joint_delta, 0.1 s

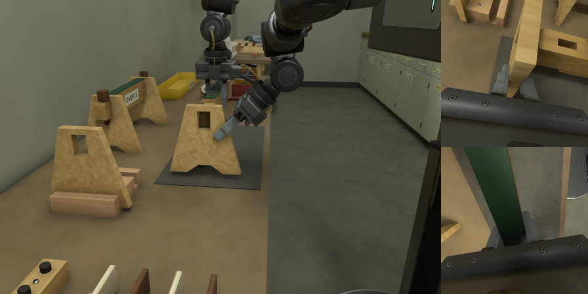R joints 102 24 -124 95 -60 8 -96, 546 -220 141, 0 0 -100, -97 24 0, 30. L joints 85 1 -114 101 -63 -54 -7, 558 -15 118, 69 -16 -71, -24 -97 -1, 20. Torso joints 856. Camera 642 810 395, -10 -93 -35, -99 10 0

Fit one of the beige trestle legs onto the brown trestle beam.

R501499500502498500502470 L498479505489481500519480
